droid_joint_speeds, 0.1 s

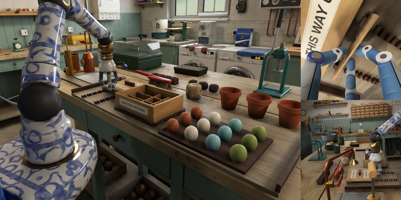R joints -30 31 -20 92 12 59 -155, 536 130 44, 0 0 -100, -95 32 0, 16, tips 0 -16 146, 14 8 147, -14 8 147. Torso joints 484. Base. Camera -300 -538 386, 83 43 -36, 46 -89 -2

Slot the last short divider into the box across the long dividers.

[0.00, 0.00, 0.00, 0.00, 0.00, 0.00, 0.00, 0.95, 0.000, 0.000, 0.000, 0.000, 0.000, 0.000, 0.000, 0.000, 0.000, 0.000, 0.000, 0.000, 0.00]
